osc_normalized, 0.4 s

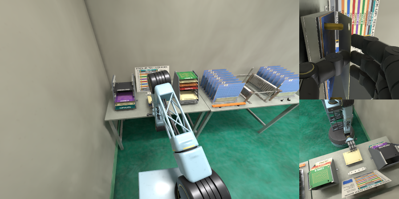R 807 51 83, 100 2 3, -3 -1 100, 0, tips 0 -9 174, 30 8 177, 0 8 178, -30 9 177. Base. Head -6 43. Camera 23 194 877, 73 -8 -68, -11 -99 0

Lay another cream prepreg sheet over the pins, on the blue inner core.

[-0.004, -0.006, -0.031, 0.006, 0.131, 0.001, 1.00, 0.000, 0.000, 0.000, 0.000, 0.000, 0.000, 0.000, 0.000, 0.000, 0.000, 0.000, 0.000, 0.000, 0.000, 0.000, 0.000, 0.000]
